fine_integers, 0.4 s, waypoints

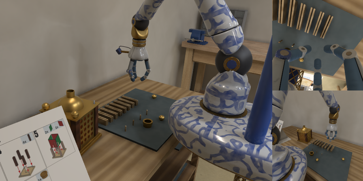R 472 -97 162, 0 0 -100, -17 -99 0, 33, tips 0 -24 146, 21 12 147, -21 12 146. Base. Camera -58 820 542, 46 -80 -39, -85 -52 6
47159,-9663,16165,31285,-2685,-62,3264,0,-2439,14623,2075,1231,14666,-2111,1234,14631,0,0,0

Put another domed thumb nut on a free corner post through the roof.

44426,-22688,11481,31398,36,-112,3259,0,-2431,14625,2104,1291,14624,-2079,1223,14620,-12,-2,2
